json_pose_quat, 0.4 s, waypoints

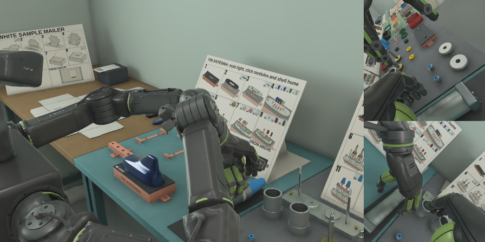R 410 -275 153, 1 1 -100, 98 18 1, 96, tips 15 -12 123, 21 106 124, 4 106 125, -13 107 122, -28 104 102. L 466 -186 68, 0 0 -100, 0 100 0, 65, tips 15 -7 124, 21 -86 125, 4 -87 125, -13 -87 122, -28 -89 109. Base. Camera -122 -867 641, 53 75 -40, 80 -60 -6
{"right": {"position": [0.410, -0.275, 0.153], "rotation": [0.000, -0.641, -0.768, -0.005], "gripper": 0.096, "thumb": [0.015, -0.012, 0.123], "index": [0.021, 0.106, 0.124], "middle": [0.004, 0.106, 0.125], "ring": [-0.013, 0.107, 0.122], "little": [-0.028, 0.104, 0.102]}, "left": {"position": [0.466, -0.186, 0.068], "rotation": [0.000, -0.001, -1.000, 0.002], "gripper": 0.065, "thumb": [0.015, -0.007, 0.124], "index": [0.021, -0.086, 0.125], "middle": [0.004, -0.087, 0.125], "ring": [-0.013, -0.087, 0.122], "little": [-0.028, -0.089, 0.109]}, "base": [0.000, 0.000, 0.000]}

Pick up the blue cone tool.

{"right": {"position": [0.410, -0.275, 0.152], "rotation": [0.001, -0.641, -0.767, -0.005]}, "left": {"position": [0.467, -0.187, 0.055], "rotation": [-0.002, 0.000, -1.000, 0.003], "index": [0.021, -0.087, 0.125]}}
